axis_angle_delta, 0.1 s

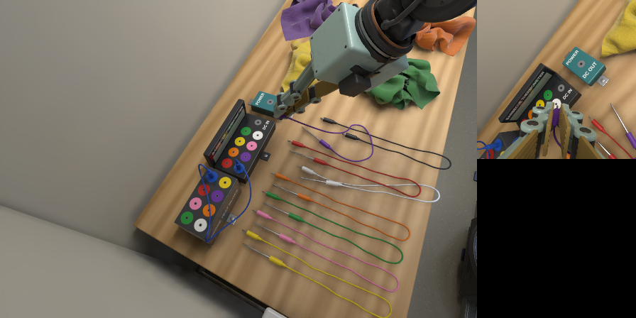R 974 203 149, 55 8 -83, -69 -51 -51, 10. Base. Camera 826 555 615, 34 -36 -87, -87 -47 -14

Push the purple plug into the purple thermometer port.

position: 1.3 1.4 0.3; rotation: 0.72 0.58 -0.38 6.7; gripper: 0.0
base: 0.0 0.0 0.0
